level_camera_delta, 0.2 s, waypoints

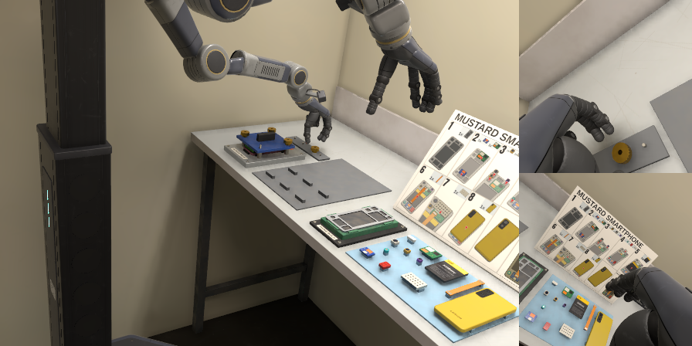R 280 299 991, 0 100 0, 86 0 52, 96, tips 15 -12 123, 21 106 124, 4 106 125, -13 107 122, -28 104 102. L 239 630 1658, 0 100 -2, -80 -1 -60, 42, tips 16 -18 124, 24 -75 125, 6 -75 125, -10 -40 66, -22 -39 59. Base. Camera 679, 4 42 91, 99 -10 0

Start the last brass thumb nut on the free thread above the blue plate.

R499500500500500500500t500500500 L505511500502477500499t500500500i500500500m499500500r500500500l500500500
